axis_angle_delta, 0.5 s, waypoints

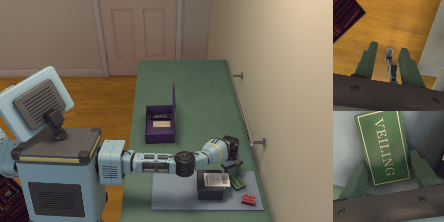R 141 -855 32, -34 -15 -93, -49 87 3, 63. L 485 294 144, 13 -1 -99, 4 -100 1, 34. Base. Camera -1002 -576 1435, 77 6 -64, 7 -100 -1

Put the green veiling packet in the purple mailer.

right position: 0.6 0.3 1.7; rotation: -0.54 0.32 0.78 0.1; gripper: 5.9
left position: 0.0 0.0 0.0
base: 0.0 0.0 0.0
